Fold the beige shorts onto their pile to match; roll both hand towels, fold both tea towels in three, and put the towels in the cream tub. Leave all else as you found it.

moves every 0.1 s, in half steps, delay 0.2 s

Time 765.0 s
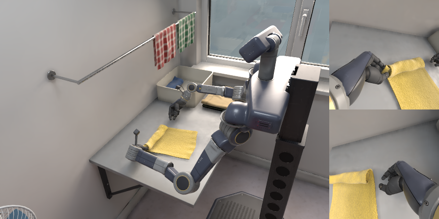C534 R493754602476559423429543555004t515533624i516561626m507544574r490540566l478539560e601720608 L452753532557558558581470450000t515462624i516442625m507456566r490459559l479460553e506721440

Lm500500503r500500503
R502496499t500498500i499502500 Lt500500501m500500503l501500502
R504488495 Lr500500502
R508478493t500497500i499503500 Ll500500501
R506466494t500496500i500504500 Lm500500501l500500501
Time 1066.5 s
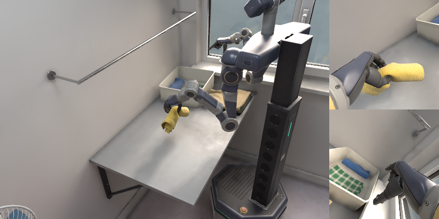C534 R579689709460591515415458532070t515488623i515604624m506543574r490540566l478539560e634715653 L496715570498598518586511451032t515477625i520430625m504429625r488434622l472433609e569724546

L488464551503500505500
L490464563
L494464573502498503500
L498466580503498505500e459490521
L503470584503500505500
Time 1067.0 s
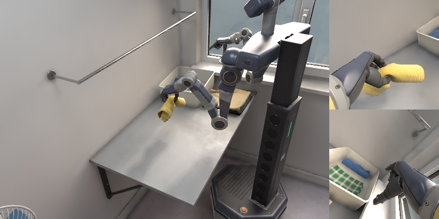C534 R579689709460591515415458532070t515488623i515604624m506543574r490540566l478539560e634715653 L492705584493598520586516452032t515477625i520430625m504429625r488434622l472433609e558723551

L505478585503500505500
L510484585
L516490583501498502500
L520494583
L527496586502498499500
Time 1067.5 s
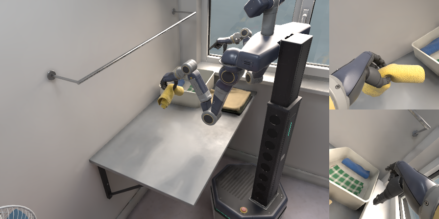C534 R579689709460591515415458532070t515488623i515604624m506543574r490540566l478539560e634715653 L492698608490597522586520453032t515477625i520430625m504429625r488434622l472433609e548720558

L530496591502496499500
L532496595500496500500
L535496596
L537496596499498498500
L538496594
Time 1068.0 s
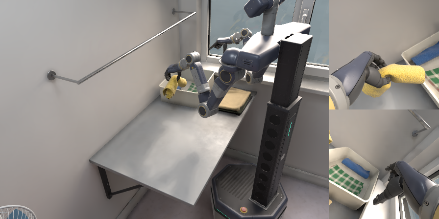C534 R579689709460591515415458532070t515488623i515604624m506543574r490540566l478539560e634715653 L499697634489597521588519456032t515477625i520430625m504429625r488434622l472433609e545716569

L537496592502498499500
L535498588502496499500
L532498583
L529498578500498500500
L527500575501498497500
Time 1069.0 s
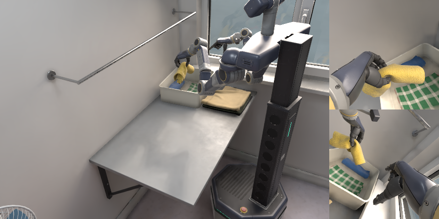C534 R579689709460591515415458532070t515488623i515604624m506543574r490540566l478539560e634715653 L517698683492598519590515459032t515477625i520430625m504429625r488434622l472433609e547697598

L511520542
L506522527501500497500
L501522513501500497500
L498524504
L496530500
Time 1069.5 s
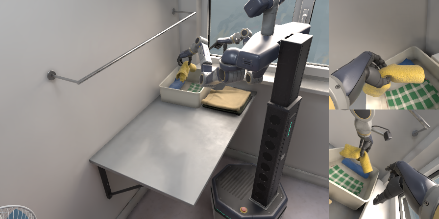C534 R579689709460591515415458532070t515488623i515604624m506543574r490540566l478539560e634715653 L521703698496598517590511458032t515477625i520430625m504429625r488434622l472433609e550689605

L496532500
L496534500501500497500
L496538500
L497542499
L497544499
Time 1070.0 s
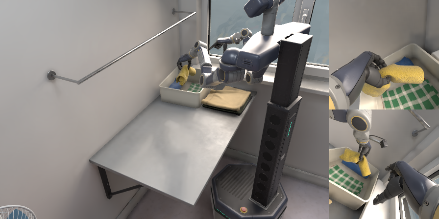C534 R579689709460591515415458532070t515488623i515604624m506543574r490540566l478539560e634715653 L520712699497598517590510458032t515477625i520430625m504429625r488434622l472433609e550691604

L497546499
L499550498502500499500
L499552498
L499548498
L500530496
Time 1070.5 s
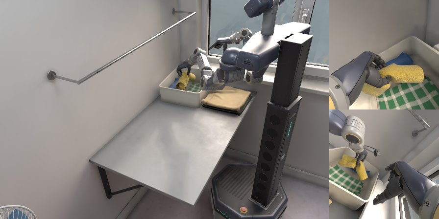C534 R579689709460591515415458532070t515488623i515604624m506543574r490540566l478539560e634715653 L519726700498598518590509458032t515477625i520430625m504429625r488434622l472433609e551694602

hold
hold
hold
L501498497499500498500
hold
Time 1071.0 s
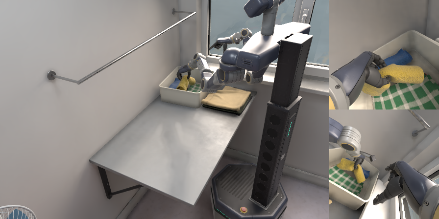C534 R579689709460591515415458532070t515488623i515604624m506543574r490540566l478539560e634715653 L519733700498598518590509458032t515477625i520430625m504429625r488434622l472433609e552696601

hold
hold
hold
hold
hold
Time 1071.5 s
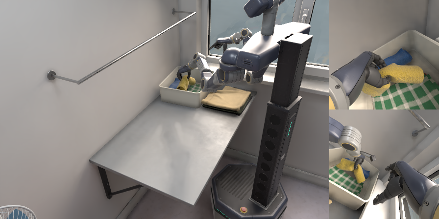C534 R579689709460591515415458532070t515488623i515604624m506543574r490540566l478539560e634715653 L519733700499598518590508458032t515477625i520430625m504429625r488434622l472433609e552696601

hold
hold
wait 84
L506502494499500498500
L511506491498498497500
L511510491500496496500
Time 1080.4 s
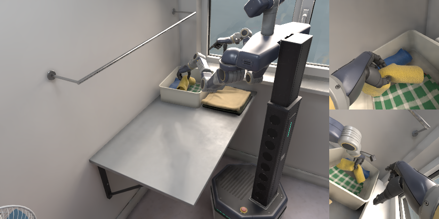C534 R579689709460591515415458532070t515488623i515604624m506543574r490540566l478539560e634715653 L519733700499598517590508458032t515477625i520430625m504429625r488434622l472433609e552696601

L508512493500496496500
L504514495497498495500
L501514497
L501514497498498497500
L500518496
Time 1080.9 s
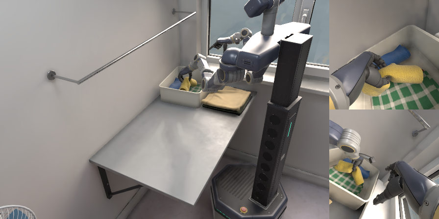C534 R579689709460591515415458532070t515488623i515604624m506543574r490540566l478539560e634715653 L522737699503599516592504460032t515477625i520430625m504429625r488434622l472433609e553696601

L500518496501500497500
L500522496500500496500
L499524498
L499522498499500498500
L500512496499500498500
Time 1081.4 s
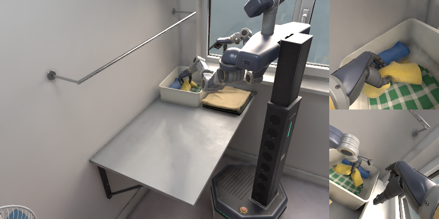C534 R579689709460591515415458532070t515488623i515604624m506543574r490540566l478539560e634715653 L522743699506599514592500461032t515477625i520430625m504429625r488434622l472433609e553696601

Lr500501500
hold
hold
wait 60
L500496500507498496500
L499494503512496493500
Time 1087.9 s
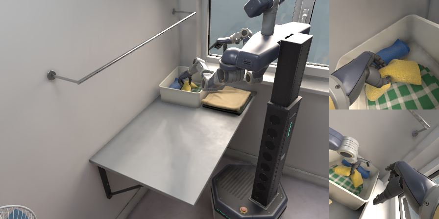C534 R579689709460591515415458532070t515488623i515604624m506543574r490540566l478539560e634715653 L522745699507599514592499461032t515476625i520430625m504429625r488435622l472433609e553695602

L498492501513496490500
L499492503513496490500
L500494504514496492500
L500494504514496492500
L498492504514496492500
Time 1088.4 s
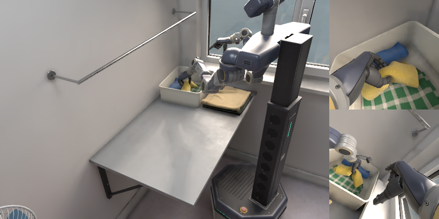C534 R579689709460591515415458532070t515488623i515604624m506543574r490540566l478539560e634715653 L522744701513596525593497464032t515476625i520430625m504429625r488435622l472433609e552697600

L498494504514496492500
L499494503514496492500
L499492503514494492500
L498492504514494492500
L499494503511496491500
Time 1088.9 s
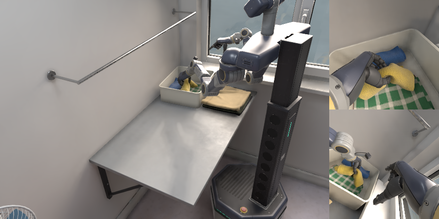C534 R579689709460591515415458532070t515488623i515604624m506543574r490540566l478539560e634715653 L522742703519591538594494467032t515476625i520430625m504429625r488435622l472433609e552700597

L499494503513496490500
L499494503514496492500
L500496500
hold
hold
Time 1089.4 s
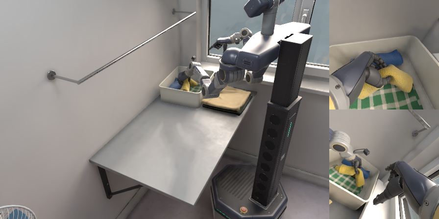C534 R579689709460591515415458532070t515488623i515604624m506543574r490540566l478539560e634715653 L522741705524584549595491470032t515476625i520430625m504429625r488435622l472433609e552703595

hold
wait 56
L502508496497502502500
L503518494494504506500
L504520491492504507500
L503518489492504507500
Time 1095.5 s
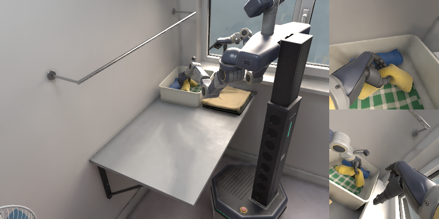C534 R579689709460591515415458532070t515488623i515604624m506543574r490540566l478539560e634715653 L522742705523585547595491469032t515476625i520430625m504429625r488435622l472433609e553702595

L503514489492504507500
L502512487492504507500
L502508487492504507500
L501506486491504505500
L499504482493504504500e491502496
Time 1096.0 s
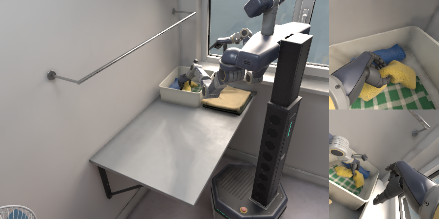C534 R579689709460591515415458532070t515488623i515604624m506543574r490540566l478539560e634715653 L522747702519590539594495466032t515476625i520430625m504429625r488435622l472433609e553703595

L498504480493504504500
L497504479492504507500
L497502479492504507500
L497502479493504504500
L496502481493504504500
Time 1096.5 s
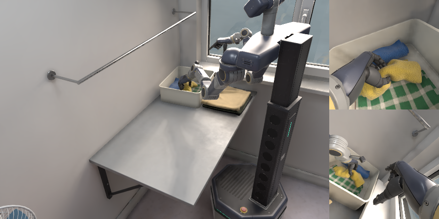C534 R579689709460591515415458532070t515488623i515604624m506543574r490540566l478539560e634715653 L522749698515594532593497463032t515476625i520430625m504429625r488435622l472433609e552704593

L496504486492504507500
L498504489492504507500
L501504490493504504500
L500506493495504503500
L500508493495502503500
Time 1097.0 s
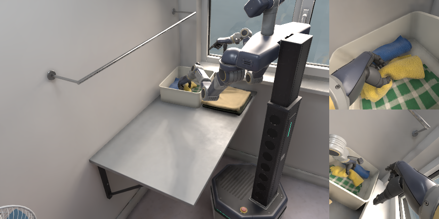C534 R579689709460591515415458532070t515488623i515604624m506543574r490540566l478539560e634715653 L521750694512596524591499459032t515476625i520430625m504429625r488435622l472433609e552705592

L501510495493502504500
L501510497493504504500
L501508497496504505500
L500504496498502504500
L500502496498500501500
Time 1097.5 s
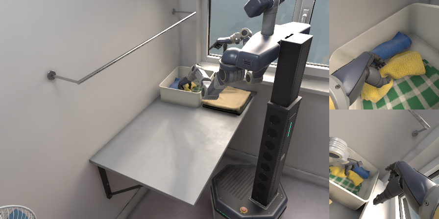C534 R579689709460591515415458532070t515488623i515604624m506543574r490540566l478539560e634715653 L521753693509598518590500457032t515476625i520430625m504429625r488435622l472433609e552704593

hold
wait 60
Lt500501500i501499501m500499500r500498500l500498500
Lt500511501i501490502m500490501r500487501l500491501
Lt499522500i500479501m500481501r500479501l498476499
Lt499524500i500477500m500478500r500476500l499476498
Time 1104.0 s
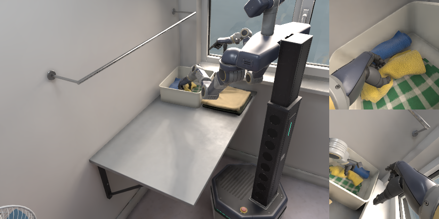C534 R579689709460591515415458532070t515488623i515604624m506543574r490540566l478539560e634715653 L521753693508598517590500456033t516476625i521429625m504428625r488434622l472431609e552704593

Lt499520498l501484497
Lt500513498r500489499l502494498
Lt500504499r500494499l501497498
Lt500499500
L501496497t500499501i500498500m500498500r500497500l500497499
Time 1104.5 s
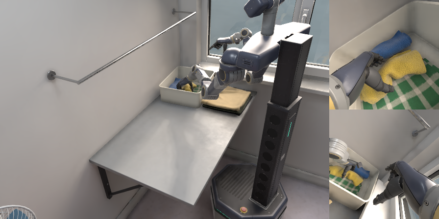C534 R579689709460591515415458532070t515488623i515604624m506543574r490540566l478539560e634715653 L521754693508598517590500456086t515505624i521404626m504405626r488406622l472405607e552704593

L499488498r500498500
L499480498t500502501i500497500m500497500r500497500l500495498
L499470498t500501500
L498466497t500501500m500498500l500497499
L500468496499502503500
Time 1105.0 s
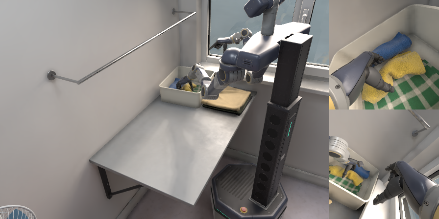C534 R579689709460591515415458532070t515488623i515604624m506543574r490540566l478539560e634715653 L521751693508598517590500456090t515506625i521401626m504402626r487401622l472402606e552704593

L500468493t500499500m500501500r500505500l500503502
L501466490499502503500t500501500m500499500r500499500l500498499
L499466487499504503500
L500464484500504504500i500499500
L500462484500502504500t500501500m500499500r500498500
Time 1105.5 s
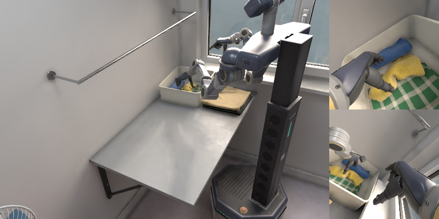C534 R579689709460591515415458532070t515488623i515604624m506543574r490540566l478539560e634715653 L521742692506598516589502455091t515506625i521401626m504401626r487402622l472402605e551704593

L501460481499502503500m500499500
L499466482499504503500
L498482489498502501500
L500496496
hold
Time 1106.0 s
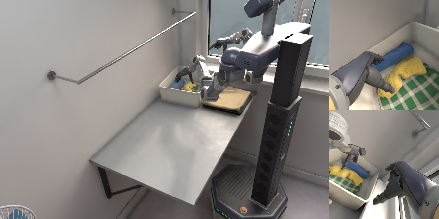C534 R579689709460591515415458532070t515488623i515604624m506543574r490540566l478539560e634715653 L521732688503599516588505452093t515507624i521399626m504399626r487399622l473400605e550706591

hold
hold
L501498497
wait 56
Ri501502500m500500507r500500502
Ri503502500m498508527r499499518l501497508
Ri505501500m498535546r498513542l500503531
Ri505500500m497558541r497548552l496531547
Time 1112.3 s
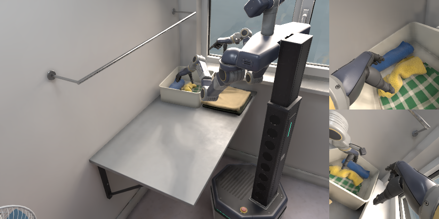C534 R579689709460591515415458532071t515488623i515604624m506543576r490540567l478539560e634715653 L521732688504599515588504452093t515507624i521399626m504399626r487399622l473400605e550705591

Rm498553521r498562535l491561534
Rm501530504r499551512l492557512
Ri500504499m501511499l499533496
Rr500510498l501511495
R493498500m500501500r500503499l501506497 L500498496t500501500i500499500m500499500r500499500l500499499
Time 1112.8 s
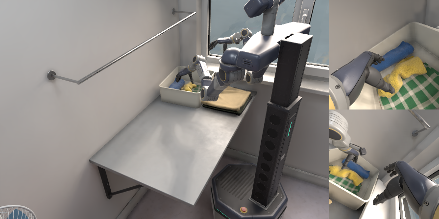C534 R579689709460591515415458532096t515488623i521601626m503603626r487597623l471591608e634715653 L521732688504599515588504452093t515507624i521399626m504399626r487399622l473400605e550705591

R470500504496498498500 L499498491502500499500
R451502507494498494500t500501500i500501500m500499500 L499500487502502499500i500499500m500499500r500499500
R445506509493498492500l500502499 L498500485502502499500
R447510508493498492500i500499500m500499500r500499500 L498498485t500501500i500498500m500499500r500499500l500499500
R450514506493498495500 L501500486502502499500
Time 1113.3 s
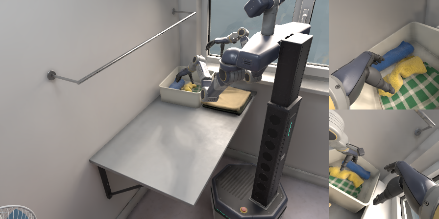C534 R573690710462592512414460532096t515488623i521605625m504605625r487606622l472603603e632713655 L521732686504599516587504452095t515508624i521399626m504399626r487398622l472399604e550706590

R452516505493498495500t500501500m500499500r500499500l500499500 L501500486t500501500m500498500r500498500l500499500
R455520505494498494500 L501500486502502499500
R456522504494498494500t500501501i500499501m500499500r500499500l500499501 L499502487503502498500t500501499i500498499
R456526504493498492500m500499500l500498501 L499502487
R458528503493498492500t500501501m500498500r500499500 L500500488t500502500i500497499m500499500r500499500l500499499
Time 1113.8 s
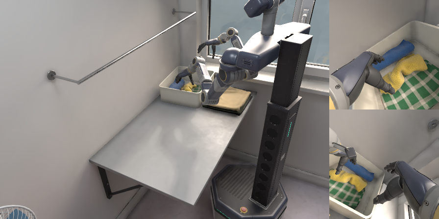C534 R559694713468595504411469532096t515490623i521604625m504604625r487605622l472602603e626710659 L521733683505598517587504450096t515509624i521399626m504397626r487396622l472398603e551709586

R462530501493498495500m500499500r500499500l500500501 L501502490502502499500
R463530500493498495500t500502500i500499500m500499500r500498500l500499501 L501502490i500495498
R465532499494498494500t500501500m500499500r500499500l500499500 L499502491502502499500m500499500
R468534500494498494500t500501500i500499500r500499500l500499500 L499502491502502499500t500501500i500496499m500498500r500499500l499496498
R469534499494496494500m500499500 L499502491
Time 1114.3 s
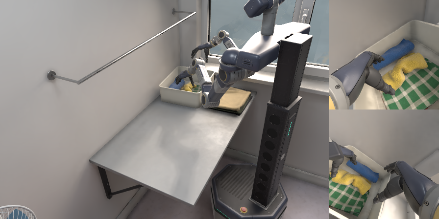C534 R548703714475597496408477532096t515491624i521602625m504603625r487603622l472601604e622707661 L521734681507598519586504449096t515511623i521398626m504396626r487395622l473400604e551711583

R471538498494496494500t500502500i500498500m500498500r500498500 L500502493502502499500r500499500l499496498
R472544495494498494500l499503499 L500502493
R472552495496500493500t500502500m500499500r500497500l499502499 L500504493502500499500
R474562494498500492500i500499500m500498500 L500506496502500499500
R477566492498498492500t500502500m500499500r500497500l500499501 L501508497
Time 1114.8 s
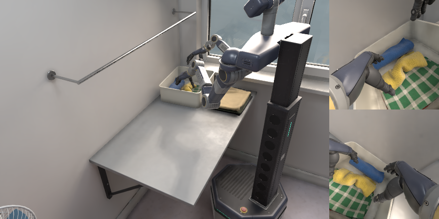C534 R539714714481598489406485531091t515494624i521600625m504600625r487601622l473598606e618705662 L521735679508598520585504448096t515512623i521396625m504394626r487393622l472396602e551712581

R483564494496498493500t500507501i500497500m500498500 L501512497
R485560495497500495500t500502500i500499500m500499500r500499500l501500500 L501514495
R491552496500500496500i500499500m500498500l501500500 L501516495
R495548496t500498500l500501500 L501520497499500498500
R495544496500500500500 L501524497
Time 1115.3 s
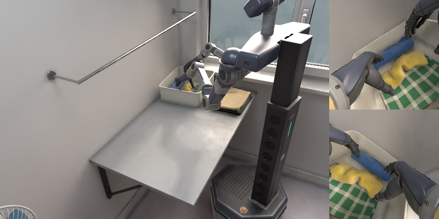C534 R533732713488598485405493530084t515499625i521597625m504599625r487598622l472597606e616704661 L521738679508597521585504448096t515512623i521396625m504394626r487393622l472396602e552713579

R495542496499500498500 L501524497
R496540498 L501528495
R496538498 L501528497
R498536497502500499500 L501530497
R499532498501500497500 L501532497
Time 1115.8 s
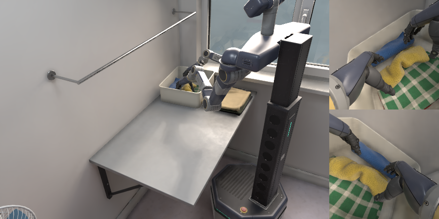C534 R532745713491598485405496530085t515497625i521597625m504597625r487598622l473596606e615705659 L521745678509597520585503448096t515512623i521396625m504394626r487393622l472396602e553715578

R499528498 L501532497499502498500
R499522498 L501526497
R501512497500500500500 L501514497
hold
hold
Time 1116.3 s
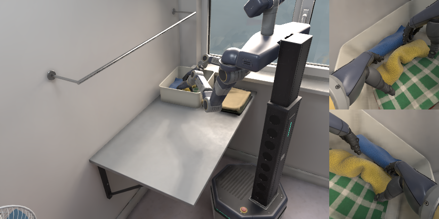C534 R531754713492599485405497530085t515497625i521597625m504597625r487598622l473596606e615705659 L521753678510598520585502447096t515512623i521396625m504394626r487393622l472396602e553715576

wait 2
R501500497i500499500m500499500r500496500l500498501 L499500498t500496501i500501500r500504500l500503502
R501502497t500505501i500497501m500498501 L499504498t500491503i500503501m500501500r500507500l500505503
R501504497t500502500i500497500m500496500r500497500 Lt500494501m500503499r500502500l500502501
Rt500502500i500499500m500499500r500497500l500498501 L502502499i500501499m500505499r500503500l500503501
Rt500503500i500499500m500499500r500497500 Li500501500m500504500
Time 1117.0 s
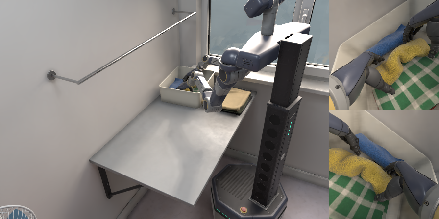C534 R531755712492599485405497530083t515498625i521596626m504596625r487595622l473595607e615705659 L521755678510598520585502447096t515508624i521399626m504394626r487398622l472398604e553715576

Rt500505500i500498500m500499500r500496500l500497501 Li500501499m500504500
L501498497t500495500i500502498m500506500r500505500l500501501
Ri500498500m500498500r500498500 Lt500492500i500503498r500504500l500503501
Rt500503500i500497500m500497500r500497500l500498501 Lt500504499i500494498m500505500r500504500
Lt500509499i500490499m500506501r500504500
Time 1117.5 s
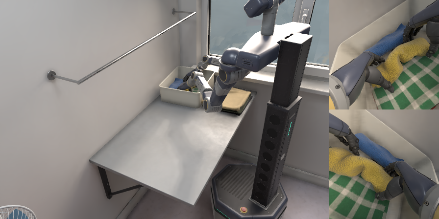C534 R531756712492598485405497530074t515504625i520592626m504594625r488590621l473591608e614705659 L521755678510597520585502447086t515504625i521404627m504401625r487401622l473404607e553715576

Rt500503500i500497500m500498500r500497500l500497501 Lt500499500i500503500m500502500r500507500l500502501
Rt500503500i500497500m500498500l500497500 Lt500490500i500511500m500501500
Rm500497500r500498500 Lt500499500i500502500m500501500r500501500l499500500
Rt500503500i500497500m500497500r500497500l500498500 Lt500499499i500503499l500499500
Rm500497500 Lt500502500i500501500m499500500r500501500l500501500
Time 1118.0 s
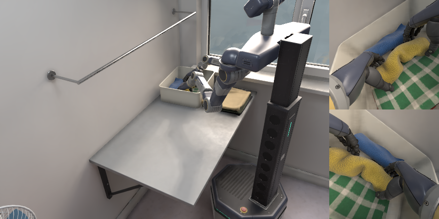C534 R531756712492599485405497530067t515507625i520589626m504590625r488586621l473587610e614705659 L521755678510598520585502447078t515500625i521407626m504407625r487410622l473408608e553715576

Rt500503500i500498500r500497500l500498500 Lt500494500i500505500m500501500r500503500l500503501
Rt500501500m500498500r500497500l500497500 Lt500495500l500503501
Ri501498500m500498500 Lt500498500i500501500r500498500l500498499
Rr500498500l500498500 Li500501500m500501500r500502500l500501500
Rt500499500 Lt500497500i500503500m500503500r500504500l500503500
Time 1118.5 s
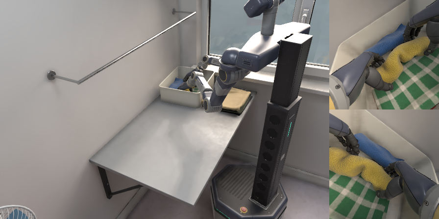C534 R531756712492599485405497530061t515510625i520585626m504586625r488582621l473584609e614705659 L521755678510598520585502447072t515496625i521410626m504409625r487412622l472410609e553715576

Rt500501500i500498500m500498500r500498500l500499500
Rt500504500i500498500
Ri500497500l500499500 Lt500497500i500503500m500502500r500502500l500502500
Rt500505500i500497500m500498500r500498500l500498500 Lt500497500m500502500r500503500l500503500
Rt500504499i500496499m500497499r500497500l500497500 Li500503500m500503500
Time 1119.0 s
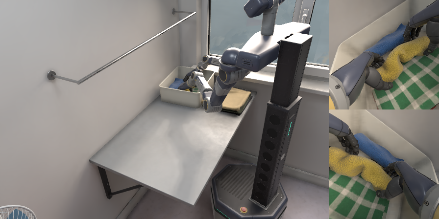C534 R531756712492598485405497530056t515512625i521583626m504584625r488579622l473582609e614705659 L521755678510598520585502447067t515494625i521413626m504412625r487415622l472413609e553715576

Rt500504499m500496499r500497500l500497500 Lt500497500i500503500m500503500r500503500l500502500
Rt500504499i500496500m500496500r500496500l500496500 Lt500497500i500503500m500503500r500503500l500502500
Rt500504499m500497500 Lt500497500i500503500m500503500l500503500
Ri500497500m500497500r500497500l500497500 Lt500496500i500503500m500503500r500503500l500503500
Rt500504500i500497500m500497500r500497500l500497500 Li500503500m500503500r500503500l500503500
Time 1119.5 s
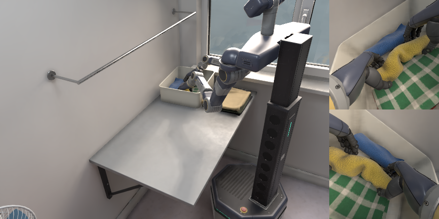C534 R531756712492598485405497530046t515517624i521578625m504579625r488575622l473577609e614705659 L521755678510598520585502447058t515490625i521417626m504416625r487420622l472417609e553715576

Ri500497500m500497500r500497500 Lt500496499i500504499m500504499r500504500l500503500
Rt500503500i500497500l500498500 Lt500496499i500504499m500504499r500504500l500504500
Rt500503500i500497500m500497500r500498500l500498500 Lt500496500i500504500m500504500r500504500l500504500
Rt500503500i500497500r500498500l500497500 Lt500496500i500503500m500503500r500504500l500504500
Rt500503500i500497500m500498500r500498500 Lt500496500i500504500m500503500r500504499l500503500
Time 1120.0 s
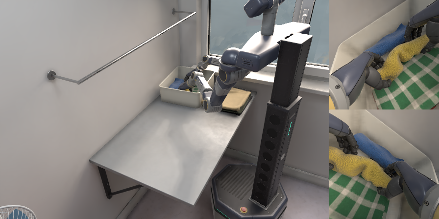C534 R531756712492599485405497530038t515521624i521574625m504575625r488571622l472573609e614705659 L521755678510598520585502447048t515485624i521422625m504422625r487425622l472423609e553715576

Rt500503500i500497500m500498500r500497500l500497500 Lt500496499i500504500m500504500r500504500l500503500
Rt500503499i500497499m500498500 Lt500496499i500504500l500503500
Rt500503499i500497499m500497500r500497500l500498500 Li500503500m500503500r500503500l500503500
Rt500503500l500498500 Lt500497500i500503500m500503500r500503500l500503500
Lt500497500i500503500
